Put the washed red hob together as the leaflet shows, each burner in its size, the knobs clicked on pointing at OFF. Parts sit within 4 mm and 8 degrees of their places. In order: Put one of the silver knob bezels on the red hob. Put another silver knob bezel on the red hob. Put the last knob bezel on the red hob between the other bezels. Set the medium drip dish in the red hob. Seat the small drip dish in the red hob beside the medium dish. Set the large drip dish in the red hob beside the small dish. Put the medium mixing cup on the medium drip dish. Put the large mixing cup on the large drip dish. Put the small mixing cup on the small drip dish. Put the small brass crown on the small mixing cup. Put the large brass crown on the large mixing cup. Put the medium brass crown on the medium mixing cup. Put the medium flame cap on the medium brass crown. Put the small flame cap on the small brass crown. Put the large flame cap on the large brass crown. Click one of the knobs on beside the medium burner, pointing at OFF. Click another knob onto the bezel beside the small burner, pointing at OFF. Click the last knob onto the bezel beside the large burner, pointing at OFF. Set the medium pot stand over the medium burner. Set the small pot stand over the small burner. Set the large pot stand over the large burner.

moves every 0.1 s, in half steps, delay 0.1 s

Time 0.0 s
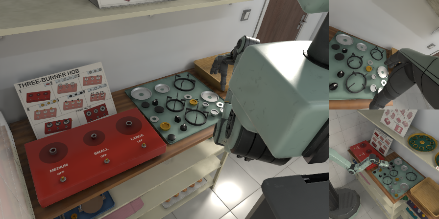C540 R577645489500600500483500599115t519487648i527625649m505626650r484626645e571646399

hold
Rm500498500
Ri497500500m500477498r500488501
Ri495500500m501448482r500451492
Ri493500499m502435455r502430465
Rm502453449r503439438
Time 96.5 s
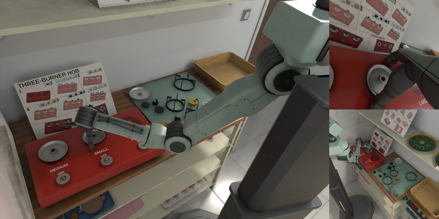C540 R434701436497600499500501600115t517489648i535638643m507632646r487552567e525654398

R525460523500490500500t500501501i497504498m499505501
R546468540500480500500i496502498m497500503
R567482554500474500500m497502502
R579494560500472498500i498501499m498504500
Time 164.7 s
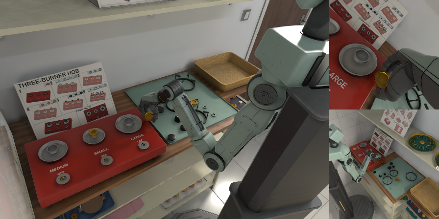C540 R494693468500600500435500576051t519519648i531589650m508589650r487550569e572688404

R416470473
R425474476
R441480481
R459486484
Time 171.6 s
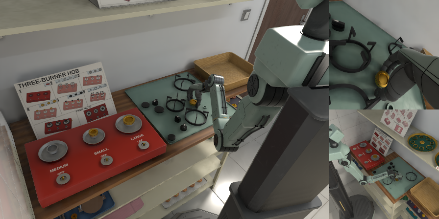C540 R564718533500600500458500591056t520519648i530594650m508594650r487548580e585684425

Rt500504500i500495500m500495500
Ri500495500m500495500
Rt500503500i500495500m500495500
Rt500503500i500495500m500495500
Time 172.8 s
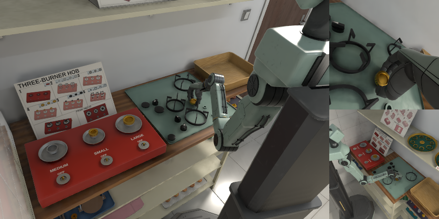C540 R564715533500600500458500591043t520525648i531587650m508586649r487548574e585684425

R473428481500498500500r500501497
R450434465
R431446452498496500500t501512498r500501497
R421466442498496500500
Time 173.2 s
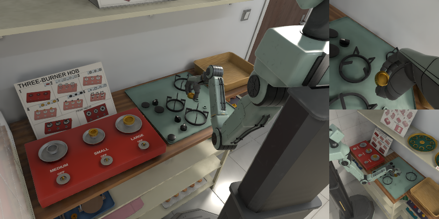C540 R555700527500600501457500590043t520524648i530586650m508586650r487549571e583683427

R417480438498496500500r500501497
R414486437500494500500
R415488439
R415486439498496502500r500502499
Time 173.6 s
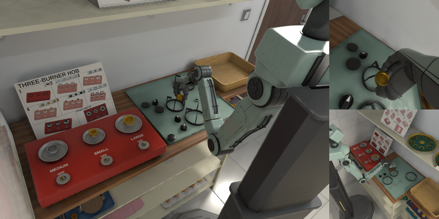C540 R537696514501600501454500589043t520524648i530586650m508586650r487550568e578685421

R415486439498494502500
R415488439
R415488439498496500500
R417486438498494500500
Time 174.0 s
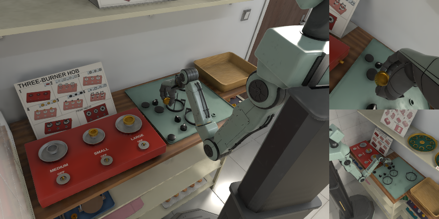C540 R518693500500600500452500588043t520524648i530586650m508586650r487552567e573686416

R417484440
R415486439500496502500
R415488439500494502500
R417488438
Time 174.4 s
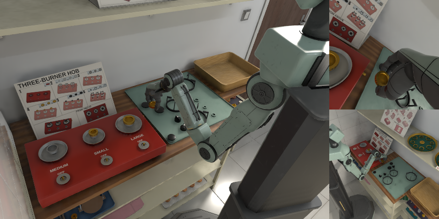C540 R498690486500600501449500586043t520524648i530586650m508586650r487552567e567685414

R417486438498496500500
R415488439498494500500
R415490441
R415492439500496502500
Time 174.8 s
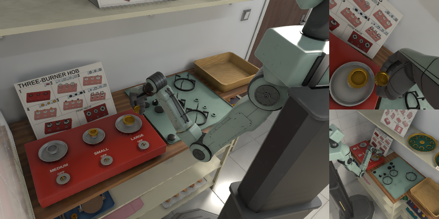C540 R479688472501600500446500584043t520524648i530586650m508586650r487552567e557683412

R415496439500496502500
R417498438498496500500
R415498439498494502500
R415498439500494502500
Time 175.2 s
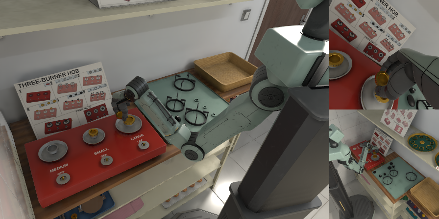C540 R460687458501600500444500583043t520524648i530586650m508586650r487552567e547680410

R417498438
R417496438500496502500
R415496439500494502500
R415498439
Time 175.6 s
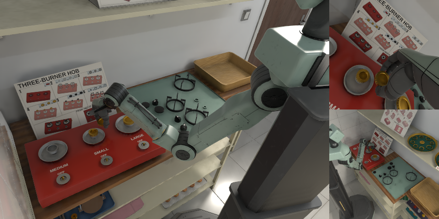C540 R441687444501600500441500580043t520524648i530586650m508586650r487552567e535675406

R415498439498496502500
R417498438498496502500
R417496438500496502500
R417496438500494502500
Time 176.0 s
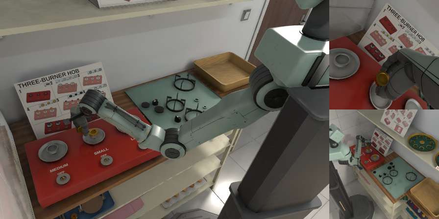C540 R422686430501600500438500579043t520524648i530586650m508586650r487552567e523667401

R417496438
R421498444500496502500
R429498450500496502500
R444496461
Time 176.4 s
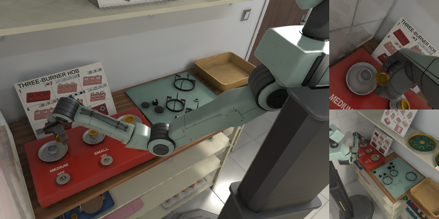C540 R404686417501600500436500577043t520524648i530586650m508586650r487552567e510655395

R460496472500498502500
R481498487
hold
hold
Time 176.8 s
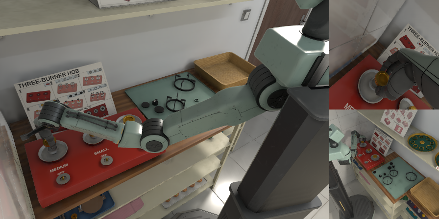C540 R396686411501600501435500576043t520524648i530586650m508586650r487552567e503647392

hold
hold
hold
R500526500
R500548502
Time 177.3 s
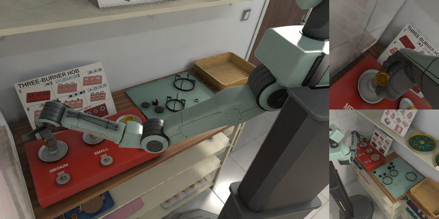C540 R396686412500600500435500576043t520524648i530586650m508586650r487552567e504647392

R500542502
R500522500
R500510500
R500506500
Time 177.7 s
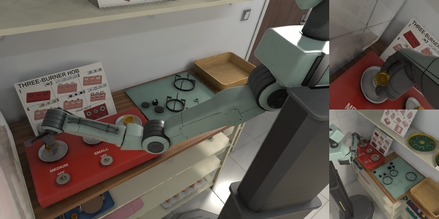C540 R396694412500600500435500576043t520524648i530586650m508586650r487552567e505649392

R500502500
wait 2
Rt500506499i500497499m500497499
Rt500499500i500499500m500499500
Ri500501500m500501500
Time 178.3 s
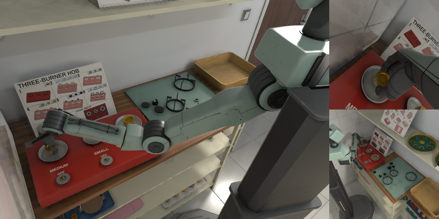C540 R396695412500600500435500576043t520524648i531587650m508586650r487552567e505649392

hold
Rt501500500i500502500m500502500
Rt500499500
R500498500t500495500i500505500m500505500r500500501
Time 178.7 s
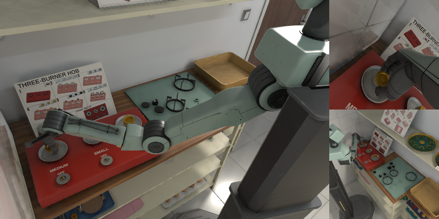C540 R396695412500600500435500576047t520522648i531588650m508588650r487552567e505649392

R500494500t500492500i500508500m500509500r500498505
R502478500t500494500r500498506
R506464506r500499506
R523460525r500499506
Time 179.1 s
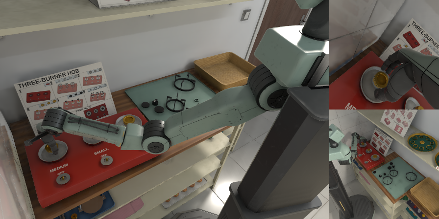C540 R396692412500600500435500576061t520516648i531596650m508596650r487550572e505649392

R545468546r500499506
R563482561500502500500r500498505
R576494570
R582500572
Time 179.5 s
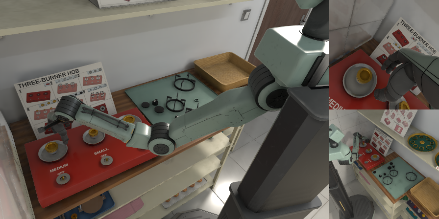C540 R407686422499600501435499576062t520515648i531597650m508597650r487549579e510656396

R584500570500502498500
R586500569
R586502567
R588502565
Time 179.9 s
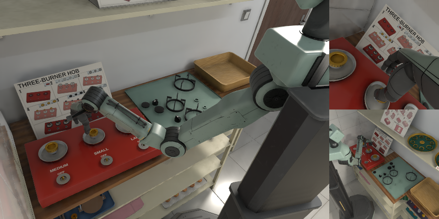C540 R426686438499600501436499577062t520515648i531597650m508597650r487548579e523667403

R588502565500502498500
R588500565
R588500565500502498500
R586502565
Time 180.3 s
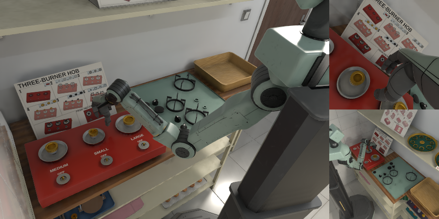C540 R445686452499600500437499577062t520515648i531597650m508597650r487548579e536675408

R586502567500502498500
R586502567
R584502568
R580510568
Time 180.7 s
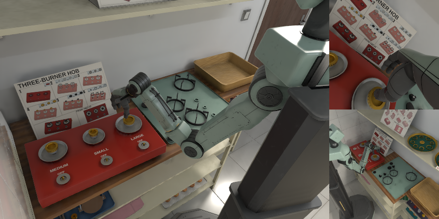C540 R464686467499600500437499578062t520515648i531597650m508597650r487548579e547679413

R576520570500502498500
R572530572
R568536574500502500500
R560538579
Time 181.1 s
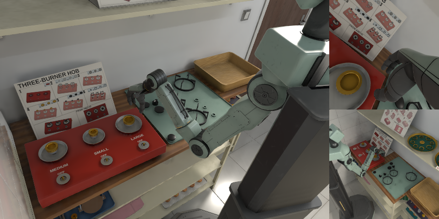C540 R481691483500600500438500578062t520515648i531597650m508597650r487548579e557682416

R555540583502502500500
R541540588502504500500
R527538593
R509534590
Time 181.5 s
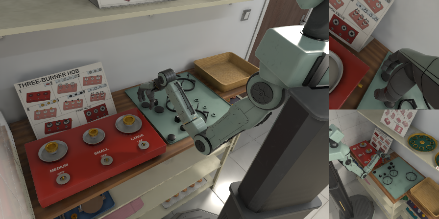C540 R492700502500600500439500579062t520515648i531597650m508597650r487548579e562683421

R492532581502502500500
R483526561
R480518543
R487508523
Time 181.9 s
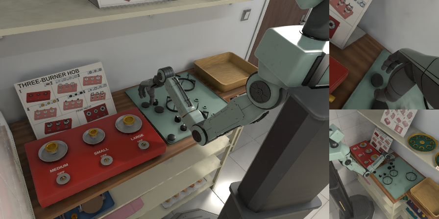C540 R491707518500600499440500580062t520515648i531597650m508597650r487548579e560678430

hold
R498498498
hold
hold
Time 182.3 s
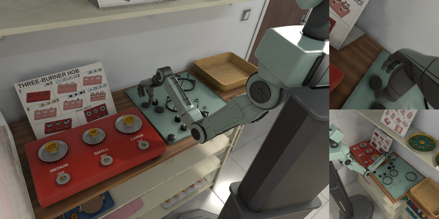C540 R490708520500600500440500580062t520515648i531597650m508597650r487548579e559677432

hold
R498522500
R500544500
R500544500
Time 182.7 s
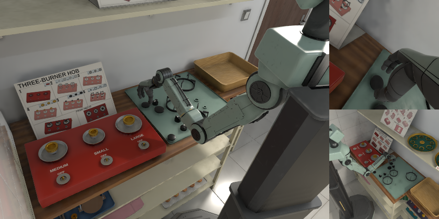C540 R489711520500600500440500580062t520515648i531597650m508597650r487548579e559678432

R500530500
R500520498
R500514498
R500508500
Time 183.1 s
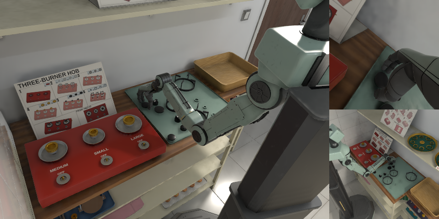C540 R489717520500600500440500580062t520515648i531597650m508597650r487548579e560679430

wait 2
Rt499502500i500498500m500498500
Rt499505500i500495500m500495500
hold
Rt500505500i500495500m500495500
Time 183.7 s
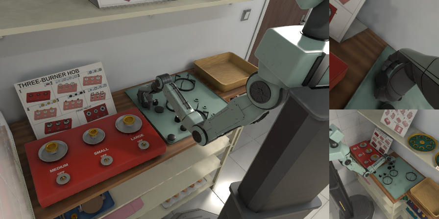C540 R489718520500600500440500580059t519516648i531595650m508595650r487548579e560679430

Rt500504500i500496500m500495500
Rt500504500i500495500m500495500
Rt500504500i500496500m500495500
Rt500504500i500496500m500495500
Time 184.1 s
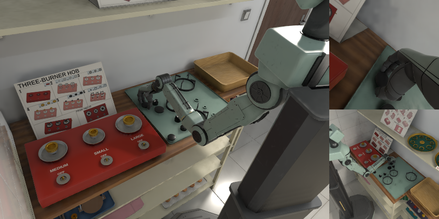C540 R489718520500600500440500580048t519521648i531589650m508589650r487548579e560679430

Rt500499500i500496500m501500500
Rt500504500i500499500m500499500
Rt501509499i499498500m500497499r500500497
Rt501514498i499496499m499494498r500500496
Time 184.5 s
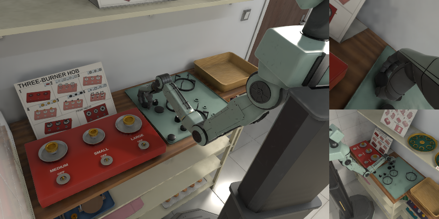C540 R489718520500600500440500580046t519521649i531586650m508587650r487548579e560679430

R502498500
R504482494t501514498i500493499m500492498r500500496
R507462484t501513498
R514452461500500500500r500500497
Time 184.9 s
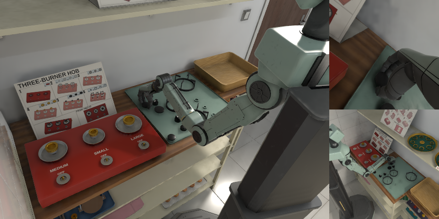C540 R490717520500600500440500580044t519523649i531586650m508586650r487548575e560679430

R519450439m500493498r500501497
R510448421
R493446412498498500500r500501497
R477448411498496498500
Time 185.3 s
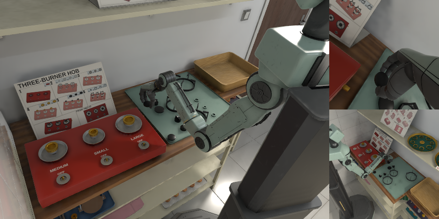C540 R493705507499600501440499580043t520523649i531586650m508586650r487549571e563682423

R463452414r500501497
R447454417
R439458419498498500500
R434460424r500502499
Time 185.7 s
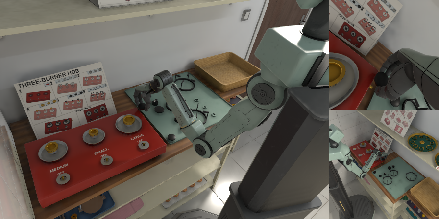C540 R485695488500600501439499579043t520523649i531586650m508586650r487550568e560683417

R428464428498498500500
R422474430
R420486430
R418492432500498500500
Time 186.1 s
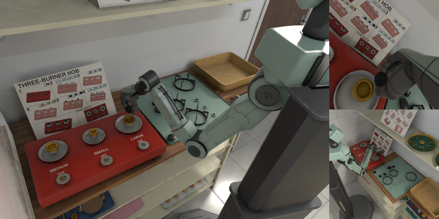C540 R469687472500600500438500578043t520523649i531586650m508586650r487552567e551681414

R416492434
R416494434
R416496436498498500500
R414494437
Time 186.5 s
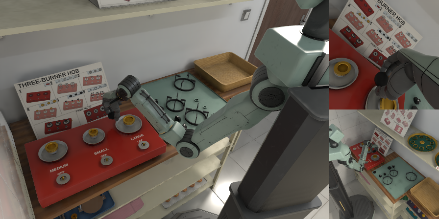C540 R451686457500600501438500578043t520523649i531586650m508586650r487552567e540677410

R414494437500498502500
R416494436
R416494436500498502500
R416494434
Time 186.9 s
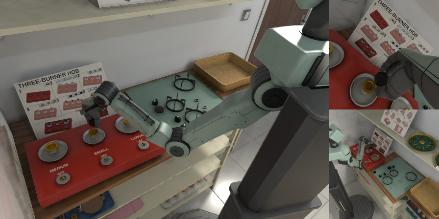C540 R432685442501600500437500577043t520523649i531586650m508586650r487552567e527670405

R418494434
R418494434500498502500
R420494434
R428494436
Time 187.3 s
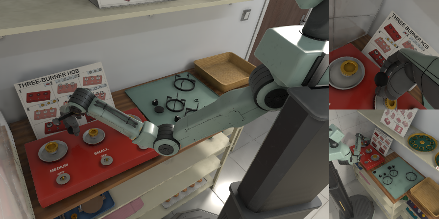C540 R413684427501600500436500577043t520523649i531586650m508586650r487552567e514660399

R437494441500498502500
R451494453
R466496464
R483498481
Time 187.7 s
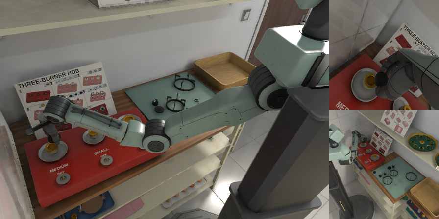C540 R399683414501600501435500576043t520523649i531586650m508586650r487552567e504648393

hold
hold
hold
hold
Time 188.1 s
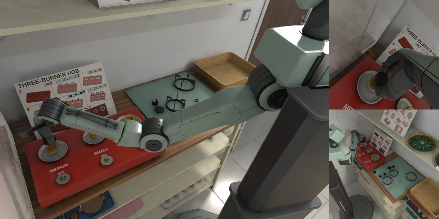C540 R396683412500600500435500576043t520523649i531586650m508586650r487552567e503646392

hold
R498526502
R498548502
R498542502
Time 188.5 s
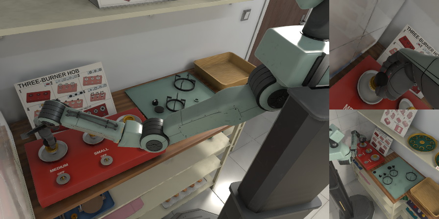C540 R396687412500600500435500576043t520523649i531586650m508586650r487552567e503647392

R498522500
R502512500
R502508500
hold
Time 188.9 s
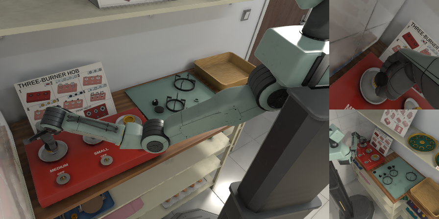C540 R396692412500600500435500576043t520523649i531586650m508586650r487552567e504648392

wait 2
Rt501507499i499497499m500497499
Rt501500500i500500501m500499500
Rt500499500i500501500m500501500
hold
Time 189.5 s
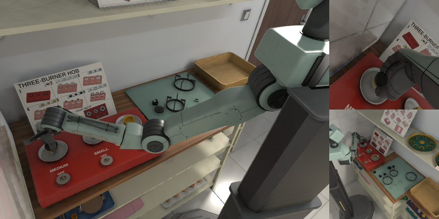C540 R396692412500600500435500576045t520522649i531586650m508586650r487552567e504648392

Rt499500500i500501500m500501500
Rt500499500i500501500m500501500
Rt500495500i500505500m500506500r500500501
R502496500t500493500i500508500m500509500r500498505
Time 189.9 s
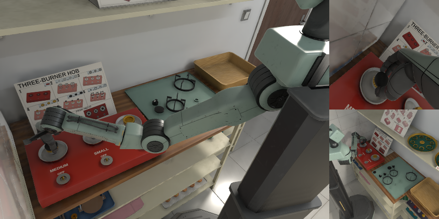C540 R396692412500600500435500576048t520521649i531588650m508588650r487552567e504648392

R508482504500502500500t500495500m500507500r500498506
R517468511500504500500t500499500r500499506
R539472526500508500500r500499507
R564486539500512500500r500499506
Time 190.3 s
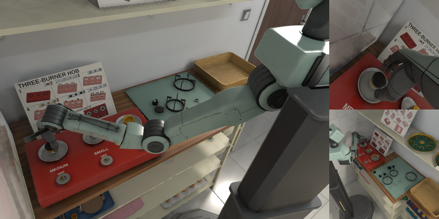C540 R398688413500600500436500577061t519515649i531595650m508596650r487550573e505649392

R583498550500514500500t500501500r500498505
R591500553500516498500
R593502551500518498500
R595504549500518498500
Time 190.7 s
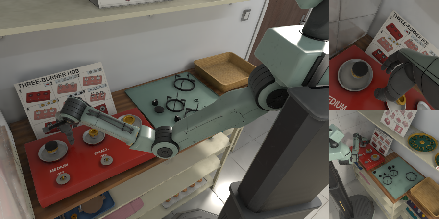C540 R414686423499600500444499583060t520516649i531596650m508596650r487548579e515661396

R597504547500518498500
R597502547500518498500
R599502545500518496500
R600504543500518496500
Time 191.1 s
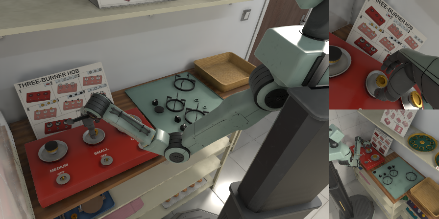C540 R435687433498600500456499590060t520517649i531596650m508596650r487548580e528671399

R600504539500520498500
R600502537500520498500
R600502537500518498500
R602502534500520498500
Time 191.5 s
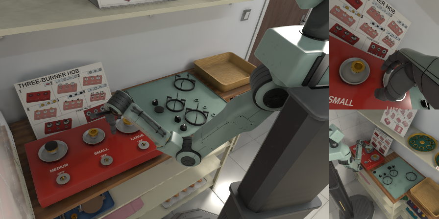C540 R457687442499600500470500595060t520517649i531596650m508596650r487548580e541679401

R602504532500520498500
R602506530500520496500
R602516526500520496500
R601526524500520498500
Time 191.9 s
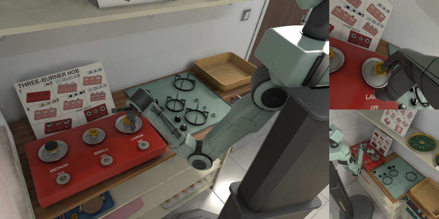C540 R480688449499600500484500599060t520517649i531596650m508596650r487548580e554684402

R601532522500520498500
R599536521502520498500
R597538517502522498500
R595540515500522498500
